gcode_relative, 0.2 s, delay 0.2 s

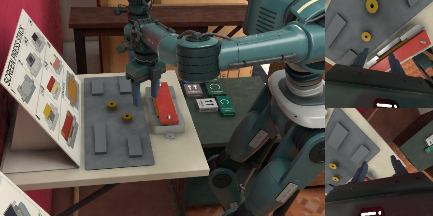R 437 -219 86, 1 0 -100, -49 -87 -1, 66. L 432 19 75, 0 1 -100, -80 -61 -1, 59. Base. Camera 529 1063 759, -12 -82 -57, -99 12 3

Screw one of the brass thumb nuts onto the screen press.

T2 G91 G1 X15.8 Y3.3 Z-3.9 A0.0 B-0.1 C18.7 S58.6
